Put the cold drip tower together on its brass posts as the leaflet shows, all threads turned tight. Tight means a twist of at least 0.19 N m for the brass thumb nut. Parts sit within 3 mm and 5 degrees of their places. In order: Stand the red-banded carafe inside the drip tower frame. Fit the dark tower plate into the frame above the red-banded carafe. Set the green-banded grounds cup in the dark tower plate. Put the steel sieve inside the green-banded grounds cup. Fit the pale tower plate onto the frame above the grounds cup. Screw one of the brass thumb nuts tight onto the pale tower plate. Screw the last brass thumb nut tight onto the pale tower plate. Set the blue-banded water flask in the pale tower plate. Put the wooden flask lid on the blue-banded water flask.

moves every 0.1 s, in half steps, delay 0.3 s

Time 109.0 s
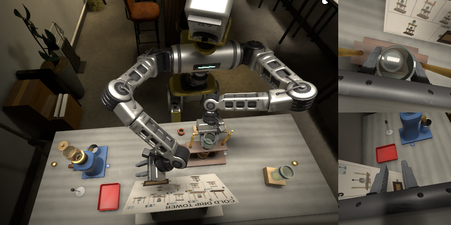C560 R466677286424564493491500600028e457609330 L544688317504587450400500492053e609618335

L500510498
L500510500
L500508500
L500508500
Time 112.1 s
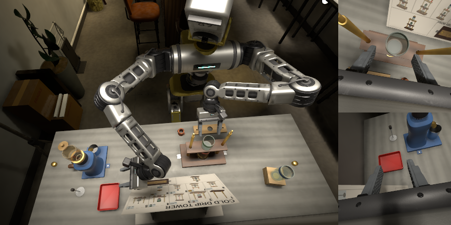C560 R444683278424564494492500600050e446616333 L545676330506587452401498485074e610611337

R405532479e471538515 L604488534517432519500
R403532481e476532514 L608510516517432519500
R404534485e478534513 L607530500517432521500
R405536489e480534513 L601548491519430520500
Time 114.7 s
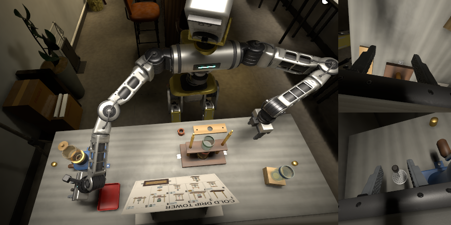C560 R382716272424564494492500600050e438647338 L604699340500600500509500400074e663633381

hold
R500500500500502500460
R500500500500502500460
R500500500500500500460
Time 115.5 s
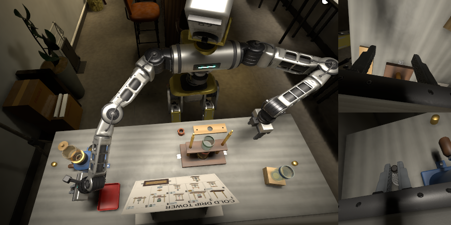C560 R381718272423564494492500600013e439649337 L604699340500600500509500400074e663633380

R500482500
R502464500
R518446498500498498500
R537432493500494500500
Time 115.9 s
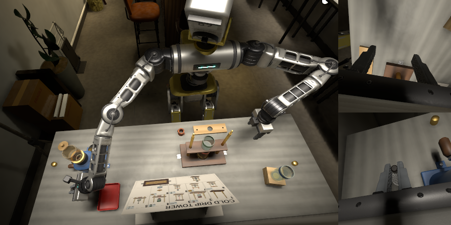C560 R381716272423564494492500600013e439648337 L604699340500600500509500400074e663633381

R557426491500488500500 L500500500
R573428489502482500500
R584432491502476500500
R588436492500472500500
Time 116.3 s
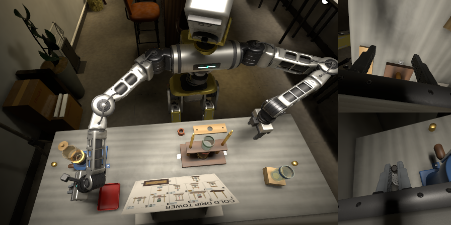C560 R389703271424564490487500599013e432636341 L604699340500600500509500400074e663633380

R592440491500472500500
R595444493500472500500
R598448496500472500500
R598452498500470500500e501472504
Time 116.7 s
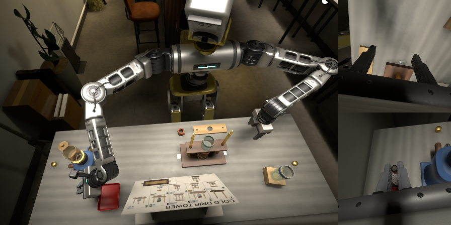C560 R408688269427564475468500595013e427627347 L604699340500600500509500400074e663633380

R600454500500470500500 Le500494498
R601456503500472500500
R602458505500472500500
R602460507502470500500
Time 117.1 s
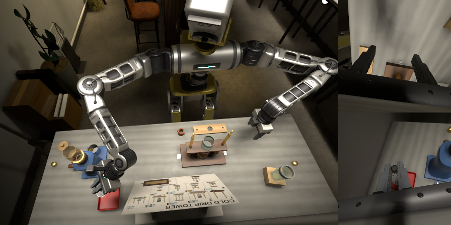C560 R429677268435564460448500585013e426621348 L604699340500600500509500400074e663633380

R603462511502470500500
R604464515500472500500
R605466519500472500500
R605468521500470500500
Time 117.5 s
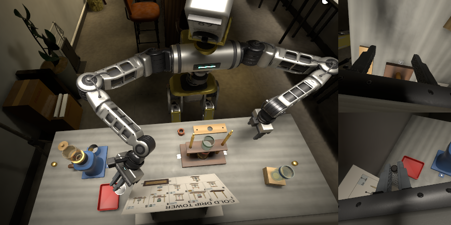C560 R452668270445564446430500571013e429617346 L604699340500600500509500400074e663633380

R604472523500470500500e531474483
R605474527500472500500
R604476532500472500500
R603478536500472500500
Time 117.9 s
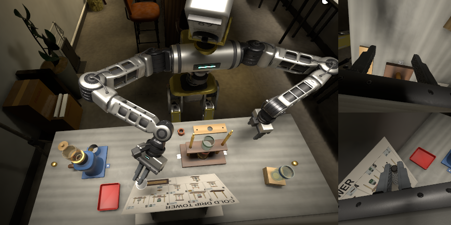C560 R475661275458564436416500554013e435612342 L604700340500600500509500400074e663633380

R602482540500470498500
R602484544500470500500
R601488549500470500500
R598492553500472500500e553476482
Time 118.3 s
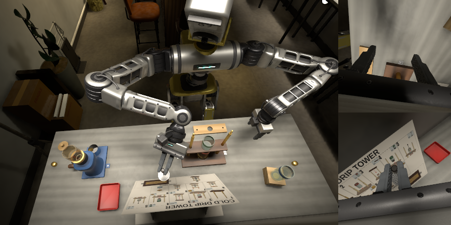C560 R498656283473564428406500535013e443607337 L604699340500600500509500400074e663633380

R593494559500472500500
R593496565500472500500
R588502570502472500500
R582508573502474500500
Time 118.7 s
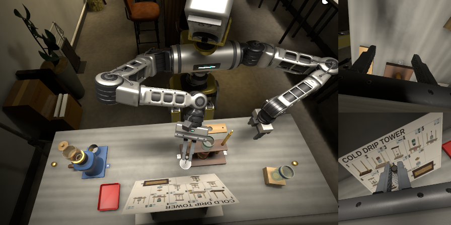C560 R519654294489564424401499514013e455603333 L604700340500600500509500400074e663633380

R572510574500480500500
R559512571500488500500
R541512554500494500500
R525514535
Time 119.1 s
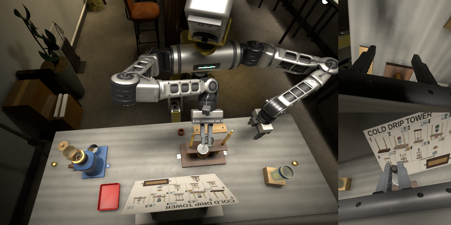C560 R537655310503564423400499495013e470600330 L604699340500600500509500400074e663633380

R510520516
R501524504
R500516500
R500506500
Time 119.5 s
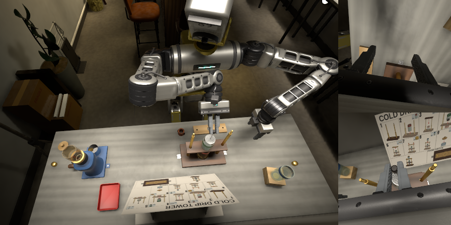C560 R544659319505564423400499492013e481601328 L604699340500600500509500400074e663633380

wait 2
R498502500
R498506502
R498510502
R500512500
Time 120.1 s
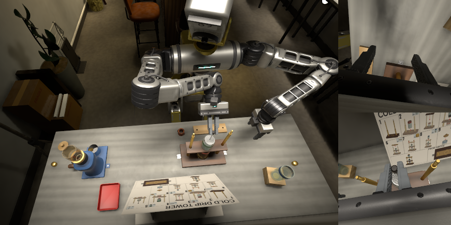C560 R544661319505564423400499492013e481602328 L604699340500600500509500400074e663633380

R500514500
R500514500
R500520500
R500526500
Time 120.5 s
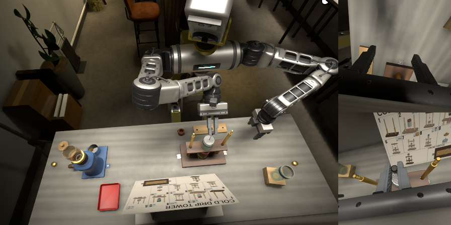C560 R543663319505564423400499492013e482603327 L604699340500600500509500400074e663633380

R500532502
R500534502
R500536500
R500536500
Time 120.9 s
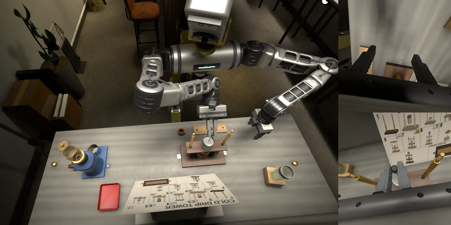C560 R543668319505564423400499492013e484606326 L604699340500600500509500400074e663633380

R500534500
R500530500
R500522500
R500512500
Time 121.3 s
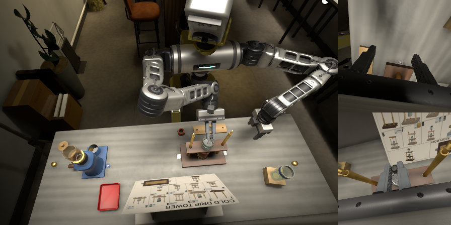C560 R543676319505564423400499492013e487611325 L604699340500600500509500400074e663633380

R500506500
hold
hold
R500502500500500500519
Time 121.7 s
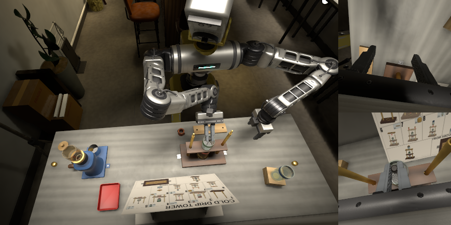C560 R543680319505564423400499492013e488612324 L604699340500600500509500400074e663633380

hold
R500500500
hold
hold
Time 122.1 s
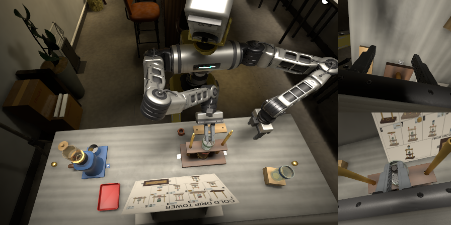C560 R544680319505564423400499492032e488613324 L604699340500600500509500400074e663633380

hold
R500482500 L500500500500498500496
R500462498 L498500500
R498450492502502498500 L487506505500500500500
R498448482503504497500 L470512511
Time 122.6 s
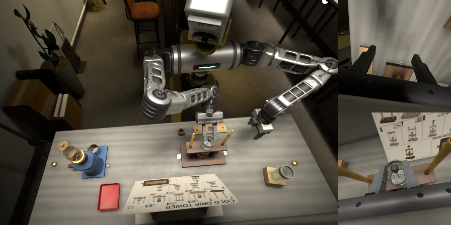C560 R544679319505564423400499492032e488612324 L604699340500600500509500400070e663633380

R494452466509512496500 L449520520
R487458454513520493500 L434526525e473508443
R476464450516524488500 L423530530
R467470452518528488500 L415530532
